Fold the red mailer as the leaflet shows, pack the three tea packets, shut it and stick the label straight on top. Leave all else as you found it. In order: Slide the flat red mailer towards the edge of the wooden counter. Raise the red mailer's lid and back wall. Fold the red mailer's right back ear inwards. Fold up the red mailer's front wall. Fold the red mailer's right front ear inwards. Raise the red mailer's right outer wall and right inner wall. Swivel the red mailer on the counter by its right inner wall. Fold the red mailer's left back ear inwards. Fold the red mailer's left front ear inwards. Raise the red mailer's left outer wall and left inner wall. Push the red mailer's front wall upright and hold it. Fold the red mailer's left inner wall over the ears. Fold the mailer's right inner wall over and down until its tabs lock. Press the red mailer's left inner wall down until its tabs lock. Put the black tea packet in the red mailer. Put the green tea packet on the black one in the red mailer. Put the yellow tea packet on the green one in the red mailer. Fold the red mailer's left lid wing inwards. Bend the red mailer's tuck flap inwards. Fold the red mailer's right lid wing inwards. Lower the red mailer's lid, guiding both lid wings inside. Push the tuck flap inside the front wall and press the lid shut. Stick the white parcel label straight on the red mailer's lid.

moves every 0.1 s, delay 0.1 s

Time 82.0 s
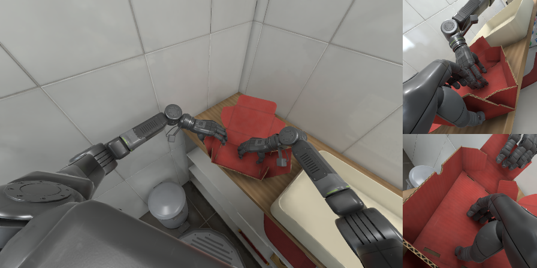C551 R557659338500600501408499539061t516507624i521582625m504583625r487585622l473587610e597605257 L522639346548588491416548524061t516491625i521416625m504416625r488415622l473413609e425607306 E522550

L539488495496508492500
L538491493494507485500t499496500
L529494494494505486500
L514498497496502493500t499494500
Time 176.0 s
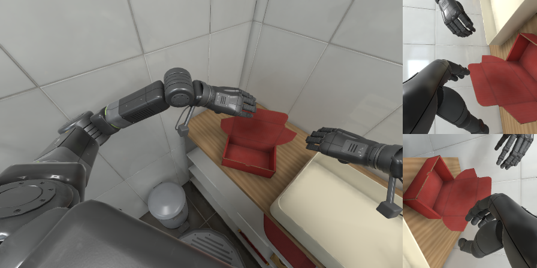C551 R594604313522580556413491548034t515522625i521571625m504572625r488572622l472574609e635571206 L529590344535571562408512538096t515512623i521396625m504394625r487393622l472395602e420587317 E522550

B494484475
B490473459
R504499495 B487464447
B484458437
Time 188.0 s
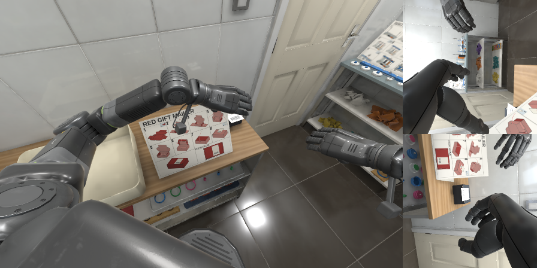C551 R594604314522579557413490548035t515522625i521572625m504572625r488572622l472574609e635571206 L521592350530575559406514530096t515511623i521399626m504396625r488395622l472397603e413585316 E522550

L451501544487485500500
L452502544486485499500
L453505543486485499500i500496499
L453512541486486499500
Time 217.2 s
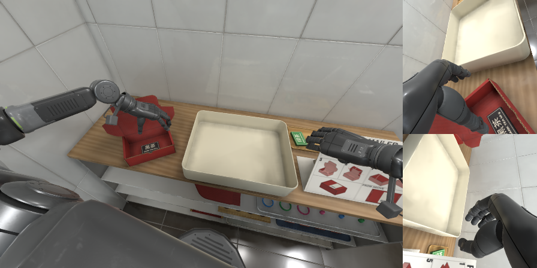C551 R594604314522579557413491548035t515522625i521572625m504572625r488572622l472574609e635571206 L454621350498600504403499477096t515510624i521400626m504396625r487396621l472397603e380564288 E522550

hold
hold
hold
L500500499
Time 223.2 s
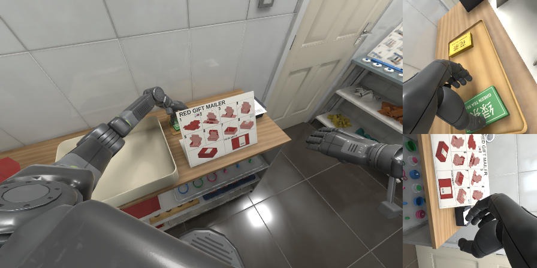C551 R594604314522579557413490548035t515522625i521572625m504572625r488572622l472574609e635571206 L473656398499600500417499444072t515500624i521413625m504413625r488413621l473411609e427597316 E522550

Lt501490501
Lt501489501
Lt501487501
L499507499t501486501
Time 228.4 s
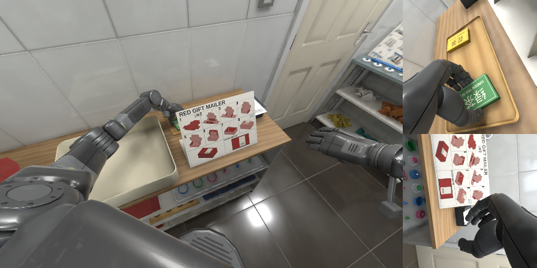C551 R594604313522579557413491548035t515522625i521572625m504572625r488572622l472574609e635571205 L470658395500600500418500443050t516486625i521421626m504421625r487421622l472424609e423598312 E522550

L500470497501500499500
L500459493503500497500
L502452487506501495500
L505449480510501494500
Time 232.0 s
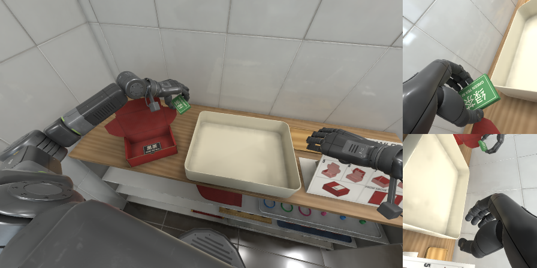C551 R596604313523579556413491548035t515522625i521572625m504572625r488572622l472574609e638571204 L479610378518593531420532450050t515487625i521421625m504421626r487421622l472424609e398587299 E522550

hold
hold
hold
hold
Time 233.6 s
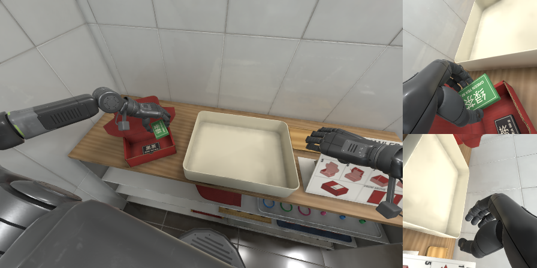C551 R594604314522579557413490548035t515522625i521572625m504572625r488572622l472574609e635571206 L455626355504599510410508458050t515487625i521421625m504421626r487421622l472424609e380564287 E522550

L460535490491507504500
L474523494
L491507498498502501500
hold
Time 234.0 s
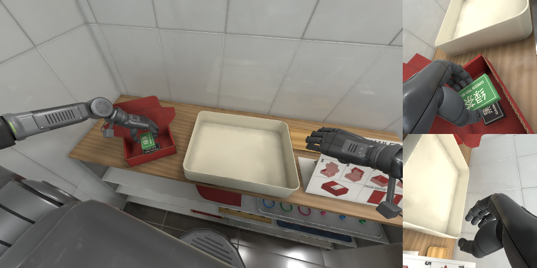C551 R594604314522579557413491548035t515522625i521572625m504572625r488572622l472574609e636571206 L442638351501600500407501464050t515487625i521421625m504421626r487421622l472424609e379561285 E522550

L502498499500500501500
hold
L501499500
hold
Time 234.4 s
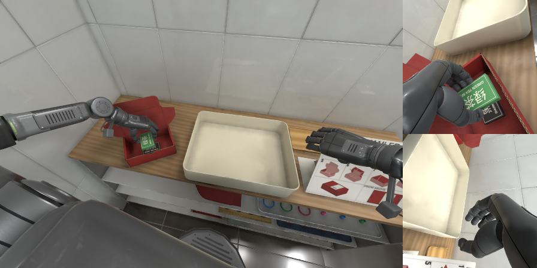C551 R594604314522579557413491548035t515522625i521572625m504572625r488572622l472574609e635571206 L442638351500600500406499465050t515487625i521421625m504421626r487421622l472424609e378561285 E522550

L500501501
L500514502
L499528504
L499534505
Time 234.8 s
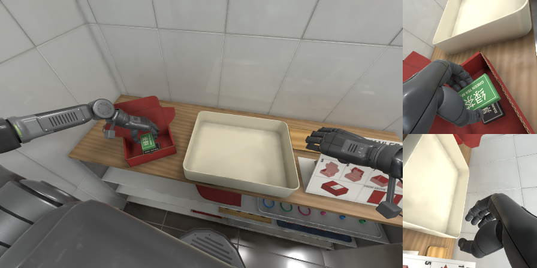C551 R594604314522579557413491548035t515522625i521572625m504572625r488572622l472574609e635571206 L441642352500600500406500465050t515487625i521421625m504421626r487421622l472424609e379564285 E522550

L499530505
L499522503
L500516501
L501507500
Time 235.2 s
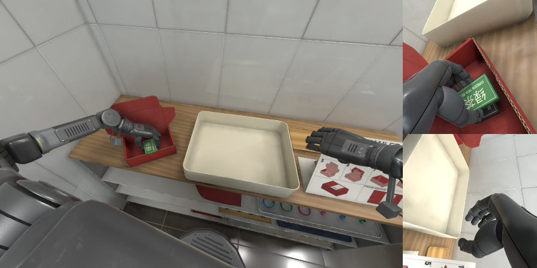C551 R594604314522579557413491548035t515522625i521572625m504572625r488572622l472574609e636571206 L441654353500600499406500465050t515487625i521421625m504421626r487421622l472424609e382577285 E522550

hold
L500500499
hold
R500495500501500500500t500497500i500503500m500503500r500503500l500503500 Lt499489499i500505500m501503500
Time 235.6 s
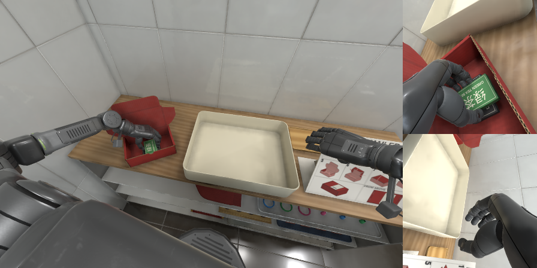C551 R594604314522579557413491548035t515522625i521572625m504572625r488572622l472574609e635571206 L441655353500600500406500465050t515487625i521421625m504421625r487421622l472424609e383579285 E522550

R500474499507500497500t500492500i500508500m500508500r500509500l500508500 Lt500496500i500502500m500501500r500501500
R500455498512500495500t500486500i500513500m500513500r500512500l500514500 Lt500501500i500499500m500499500r500499500l500499500
R500464498509500496500t500484500i500515500m500515500r500513500l501513499 Lt500501500i500499500r500498500l500498500
R500485499r500511500 L500498500t500502500i500498500m500498500r500497500l500497500
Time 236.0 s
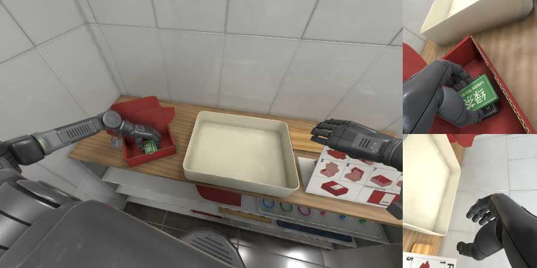C551 R594591313526571565412489546059t515510625i521584625m504584625r488583622l472588609e636567203 L441655353500600500406500465053t515488625i521420625m504420626r487420622l472424609e383579285 E522550

R500498501501500500500 L501486499t500502500i500498500m500497500r500497500l500497500
Rl500501500 L502472498t500505500i500494500m500494500r500494500l500493500
L503463494501500500500t500506500i500493500m500493500r500493500l501490500
Rl499501500 L505463490l500489500
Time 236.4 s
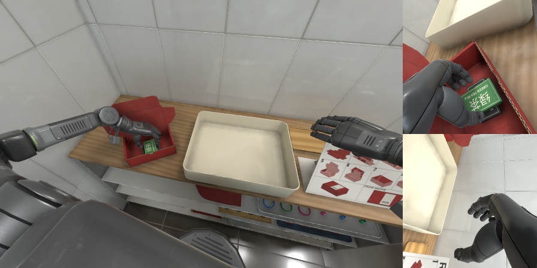C551 R594590314526570566412489546071t515504625i521589625m504589625r488590622l473591609e636567203 L441648352500600500406500465060t515491625i521416626m504416626r487416622l472418609e381574285 E522550

R501500499l499501500 L511465485501500501500
L518469480
L529476474501500500500
L538483469
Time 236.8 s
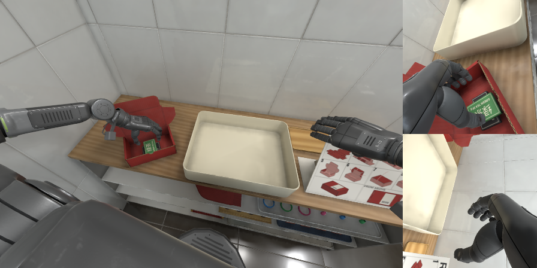C551 R594590314526570566412489546071t515503625i521589625m504589625r488590622l472591608e636567203 L447634346498600502406499465068t515495625i521412626m504412626r487412622l472409609e378555286 E522550

L544486466
L543486467
L543486467t500499500
L539487471
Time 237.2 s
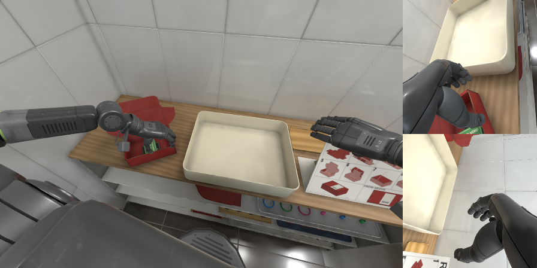C551 R594591314526571566412489546071t515503625i521589625m504589625r488590622l472591608e636567203 L467627329499600502406499465068t515495625i521412626m504412626r487412622l472409609e378560285 E522550

L525491482
hold
hold
hold
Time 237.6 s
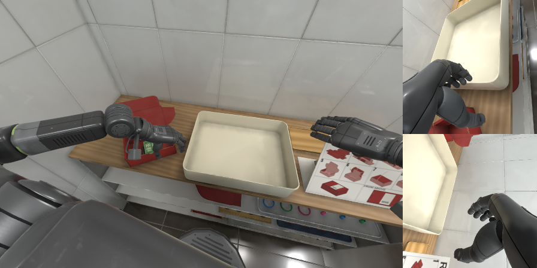C551 R594591314526571566412489546071t515503625i521589625m504589625r488590622l472591608e636567203 L473625325499600502406500465068t515495625i521412626m504412626r487412622l472409609e380569286 E522550

hold
hold
R501500500 L500500501
hold
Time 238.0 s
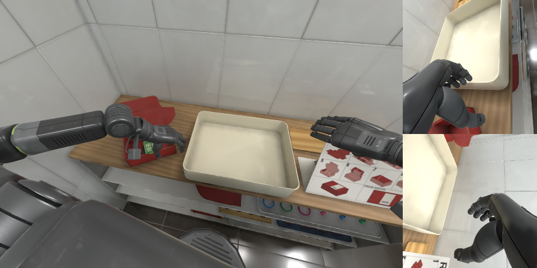C551 R594591314526570566412489546071t515503625i521589625m504589625r488590622l472591608e636567203 L473625325499600502406500465068t515495625i521412626m504412626r487412622l472409609e380569286 E522550

hold
hold
E491500
E467500
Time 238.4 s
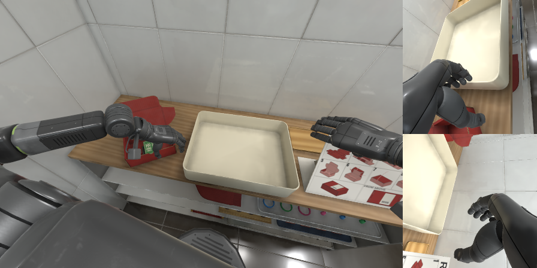C551 R594591314525571566412489546071t515503625i521589625m504589625r488590622l472591608e636567204 L472625325499600502407500464068t515495625i521412626m504412626r487412622l472409609e379569285 E522550

E435500
E405500
E389500
E392500
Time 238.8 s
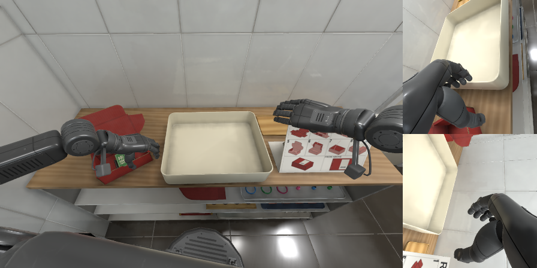C551 R559591340502571571401489513071t515503625i521589625m504589625r488590622l472591608e636567250 L440625309498600501424500435068t515495625i521412626m504412626r487412622l472409609e366569240 E502550

E415500
hold
hold
hold
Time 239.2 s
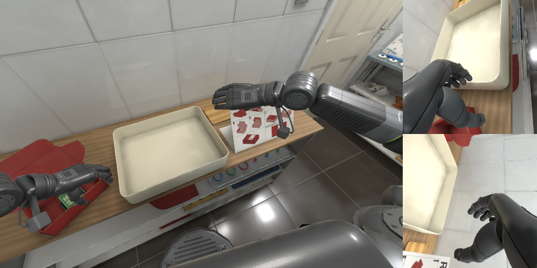C551 R524591351482571569402489485071t515503625i521589625m504589625r488590622l472591608e623567286 L419625289498600501445500416068t515495625i521412626m504412626r487412622l472409609e368569202 E486550

hold
hold
hold
hold
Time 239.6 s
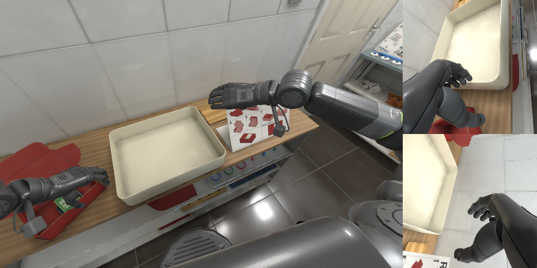C551 R523591351481571568402489484071t515503625i521589625m504589625r488590622l472591608e623567288 L419625287498600501447500416068t515495625i521412626m504412626r487412622l472409609e368569200 E485550

B500498502
B500491510
L501500501 B500478524
B500464538
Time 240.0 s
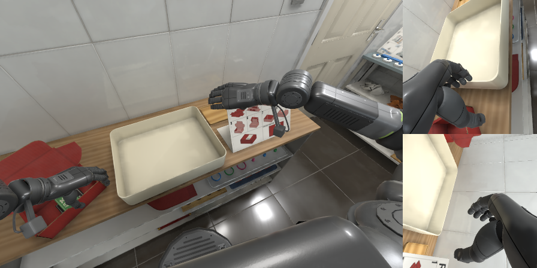C551 R523590351481570568402490484071t515503625i521589625m504589625r488590622l472591608e625567288 L419626288499600501447500416068t515495625i521412626m504412626r487412622l472409609e370570201 E485550

B501453550
B501447556
B502445558
B502448556
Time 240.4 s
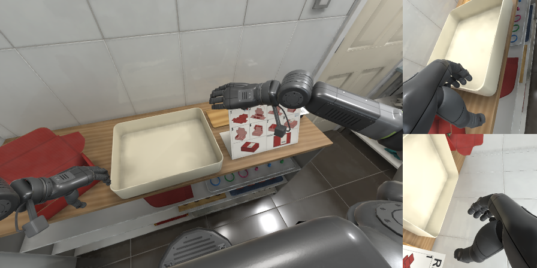C551 R523591352481570568402489484071t515503625i521589625m504589625r488590622l472591608e622567288 L419625288498600501446500416068t515495625i521412626m504412626r487412622l472409609e367570201 E485550

L496501501 B502455550
B501465539
B500478525
B499490511
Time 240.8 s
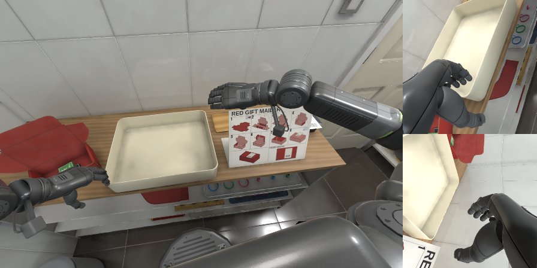C551 R522591351481571568402489484071t515503625i521589625m504589625r488590622l472591608e620567288 L418625287498600501447499416068t515495625i521412626m504412626r487412622l472409609e366569199 E485550

B497492509
B494482521
B490467537
B486455550
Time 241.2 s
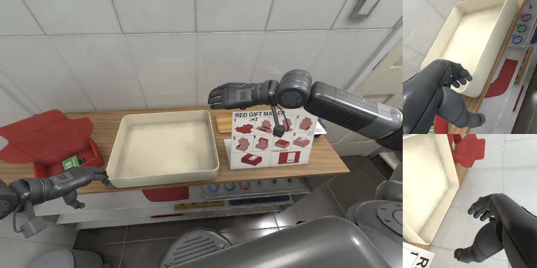C551 R524590351482571568402490484071t515503625i521589625m504590625r488590622l472591608e627567288 L420626288499600501447500415068t515495625i521412626m504412626r487412622l472409609e372570200 E485550

B484448557
B484445559
B485447557
B487455551
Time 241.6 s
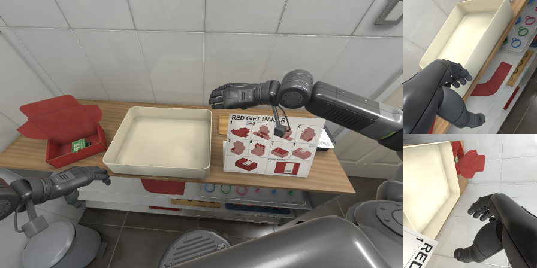C551 R522591352481570568402489484071t515503625i521589625m504590625r488590622l472591608e621567289 L418625288498600501446500416068t515495625i521412626m504412626r487412622l472409609e367570201 E485550

B490467539
B493479525
B497491510
B494492511
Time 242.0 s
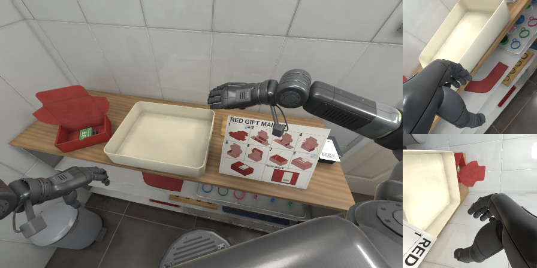C551 R521591351481570568402489484071t515503625i521589625m504590625r488590622l472591608e620568288 L417625288498600501447499415068t515495625i521412626m504412626r487412622l472409609e365569200 E485550

B487483523
B478470540
B471460551
B467454559
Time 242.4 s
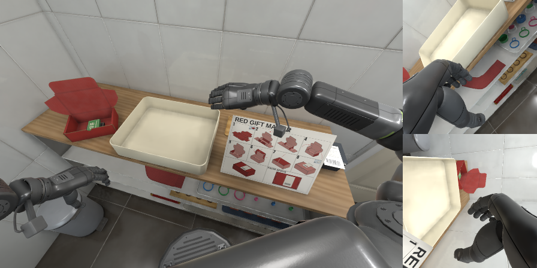C551 R524591351481571568402490484071t515503625i521589625m504590625r488590622l472591608e625567285 L420626287499600501447500415068t515495625i521412626m504412626r487412622l472409609e368569203 E485550

B468453560
B470456557
B474463549
B481473536
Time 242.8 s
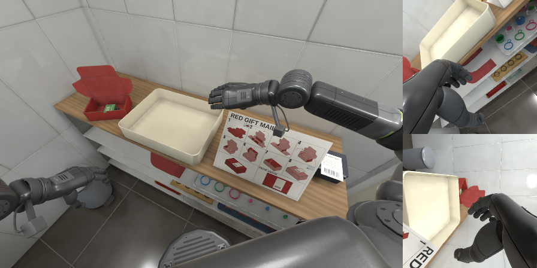C551 R522591352481570568402489484071t515503625i521589625m504590625r488590622l472591608e621567289 L418625288498600501446500416068t515495625i521412626m504412626r487412622l472409609e367570201 E485550

B490485520
hold
hold
hold
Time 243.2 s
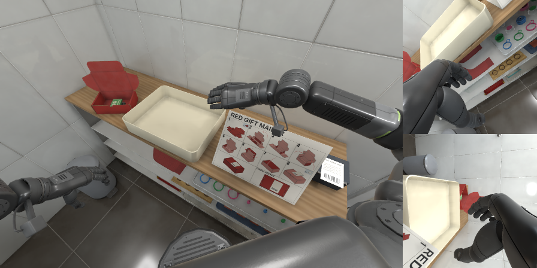C551 R522591352481571568402489484071t515503625i521589625m504590625r488590622l472591608e621568289 L418625288498600501447500415068t515495625i521412626m504412626r487412622l472409609e367569200 E485550

hold
hold
hold
hold
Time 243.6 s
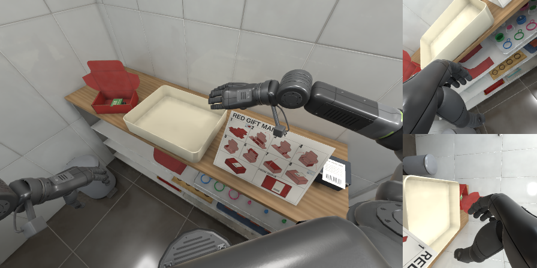C551 R523591351481570568402489484071t515503625i521589625m504590625r488590622l472591608e623567288 L419625288498600501447500416068t515495625i521412626m504412626r487412622l472409609e368569200 E485550

hold
hold
hold
R520505507495505502500
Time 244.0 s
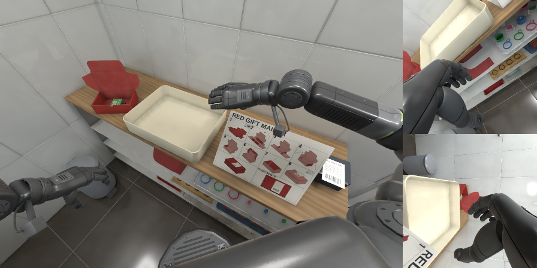C551 R523591351481571568402489484071t515503625i521589625m504590625r488590622l472591608e623567288 L419625288498600501447500416068t515495625i521412626m504412626r487412622l472409609e368569200 E485550

R541509515489510504500
R552510519487512506500
R552509519486512506500
R551512519486512506500
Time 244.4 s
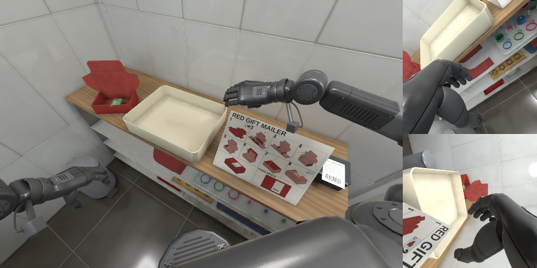C551 R539595357485579560402482499071t515503625i521589625m504590625r488590622l472591608e627563281 L419625288498600501447500416068t515495625i521412626m504412626r487412622l472409609e368569200 E485550

R549515519486512505500
R548522518486511503500
R548528517485511502500
R547535515485511501500
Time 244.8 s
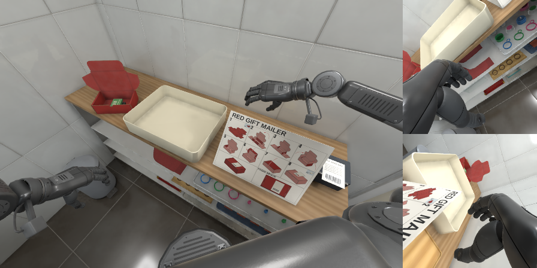C551 R560603364488589544405477520071t515503625i521589625m504590625r488590622l472591608e630559276 L419625288498600501447500416068t515495625i521412626m504412626r487412622l472409609e368569200 E485550

R546541513485511500500
R545545512485511499500
R544546511485511499500
R545549511485511498500
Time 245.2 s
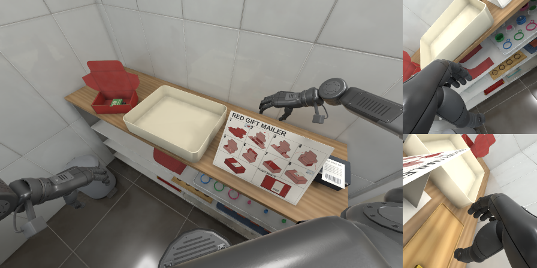C551 R582623369493597523410484542071t515503625i521589625m504590625r488590622l472591608e628565278 L419625288498600501447500416068t515495625i521412626m504412626r487412622l472409609e368569200 E485550

R544550511486511497500e487520518
R544551510486511496500
R540546510487510497500
R526530506492507498500
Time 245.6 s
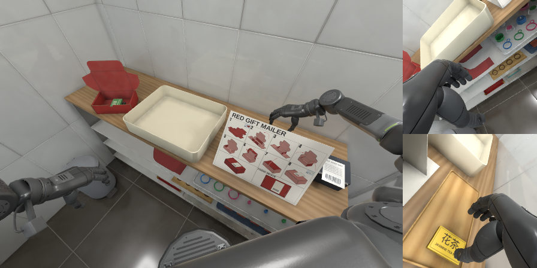C551 R600645372498600502418497557071t515503625i521589625m504590625r488590622l472591608e621574287 L418625288498600501447500416068t515495625i521412626m504412626r487412622l472409609e368569200 E485550

hold
R501499500
R499498499500500499500
hold
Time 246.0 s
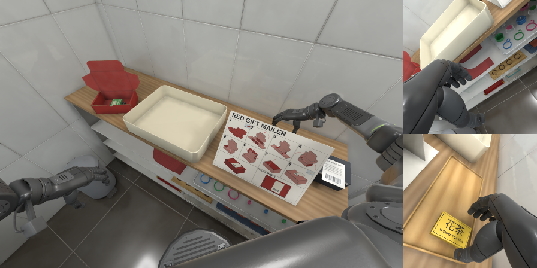C551 R603648373499600500419499559071t515503625i521589625m504590625r488590622l472591608e619576288 L419625288498600501447500416068t515495625i521412626m504412626r487412622l472409609e368569200 E485550

hold
R495513499t500502500i500498500m500498500r500498500l501498501
R492525497t500503500i500497500m500499500
R492527496500499500500t500509500i500494500m500497500
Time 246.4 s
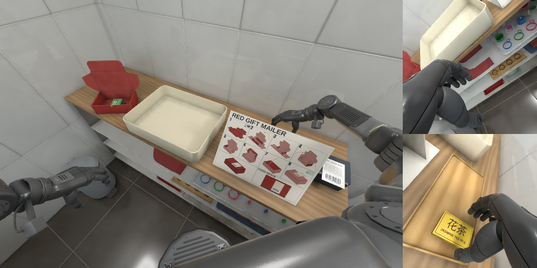C551 R602651372500600500419500559070t515504625i521589625m504589625r488590622l472590609e619577289 L419625288498600501447500416068t515495625i521412626m504412626r487412622l472409609e368569200 E485550

R496520498t500501500i500499500m500499500r500499500
R499511499
Rt500497500
R500499500
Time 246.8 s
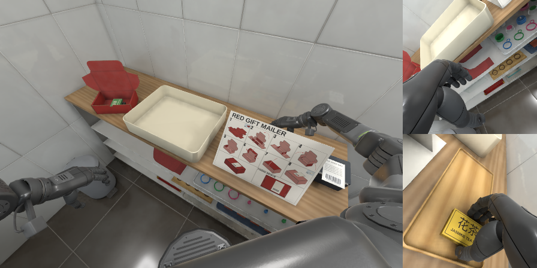C551 R601659371500600500419500558065t515507625i521586625m504587625r488588622l473590609e616582289 L419625288498600501447500416068t515495625i521412626m504412626r487412622l472409609e368569200 E485550

Ri500501500
Rt500502500i500497500m500497500r500498500l500498500
Rt500504500i500494500m500495500r500496500l500496500
Rr500496500l500496500
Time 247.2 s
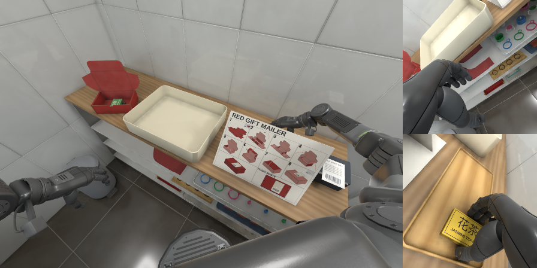C551 R601659372500600500419500558064t515507625i521586625m504586625r488587622l473588609e616582289 L419625288498600501447500416068t515495625i521412626m504412626r487412622l472409609e368569200 E485550

Rt500504500i500495500m500495500r500496500l500495500
Rt500504500i500495500m500495500r500495500l500495500
Rt500504500i500495500m500495500r500495500l500496500
Rt500499500i500499500m500495500r500495500l500496500
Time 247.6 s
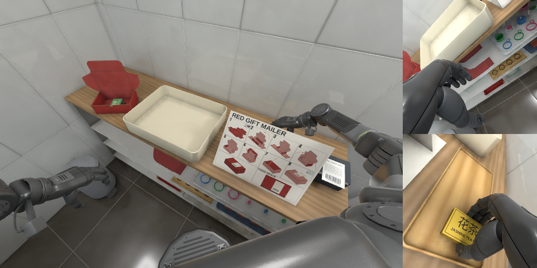C551 R601659372500600500419500558053t515511625i521579625m504580625r488582622l473581609e616582289 L419625288498600501447500416068t515495625i521412626m504412626r487412622l472409609e368569200 E485550

Rm500499500r500494500l500495500
Rt500506500i500498500r500494500
Rt500512499i500495500m500499499
Rt501515498i500493499m500497499
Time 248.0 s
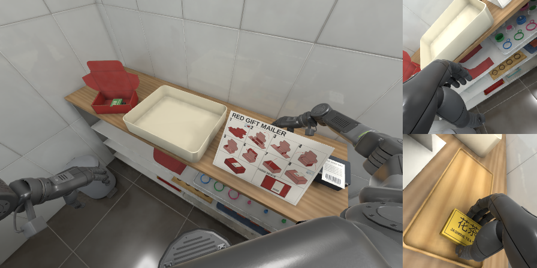C551 R601659372500600500419500558052t515511625i521578625m504578625r488576622l473576609e616582289 L419625288498600501447500416068t515495625i521412626m504412626r487412622l472409609e368569200 E485550

Rr500497499
Rt500514498i500492499m500495499l500498500
hold
Rt499514499
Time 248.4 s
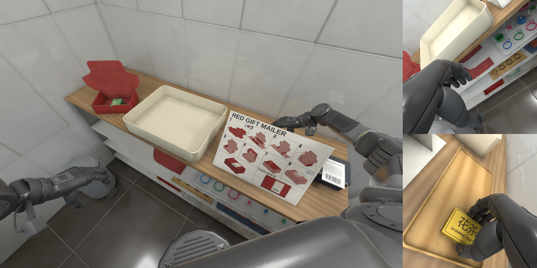C551 R601659371500600500419500558050t516512624i521578625m504577625r487576622l473575609e616582289 L419625288498600501447500416068t515495625i521412626m504412626r487412622l472409609e368569200 E485550

hold
hold
hold
R499498500
